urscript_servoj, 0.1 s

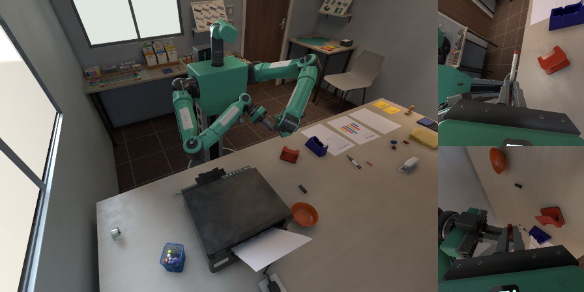R joints 71 14 -75 128 -157 92 -5, 498 99 272, 74 43 -52, -58 0 -82, 10. L joints 114 14 -123 83 -42 114 -43, 512 138 273, -64 41 -65, 72 1 -70, 8. Torso joints 579. Base. Camera 1162 -529 927, -68 32 -67, 44 90 -2
servoj([1.2331, 0.2387, -1.3142, 2.2342, -2.7396, 1.6027, -0.0788]) # right
rq_move(232) # right
servoj([1.9886, 0.2490, -2.1514, 1.4452, -0.7365, 1.9906, -0.7427]) # left
rq_move(236) # left
set_torso([0.579])
set_base([0.000, 0.000, 0.0000])

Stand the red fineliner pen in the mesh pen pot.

servoj([1.2349, 0.2363, -1.3140, 2.2325, -2.7371, 1.6081, -0.0792]) # right
rq_move(255) # right
servoj([1.9888, 0.2510, -2.1517, 1.4465, -0.7374, 1.9903, -0.7429]) # left
set_base([0.000, 0.000, 0.0002])
